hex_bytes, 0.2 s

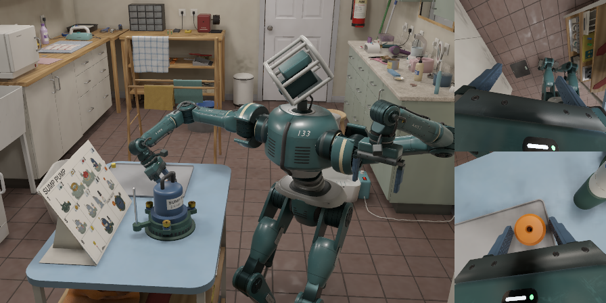R -237 887 1746, 58 81 -7, -13 0 -99, 74. L 423 606 1215, 0 100 0, -80 0 59, 110. Base. Camera 924, 0 39 92, 100 0 0

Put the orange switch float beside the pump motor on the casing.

7F280081780080080052B800800800800800800000800800800
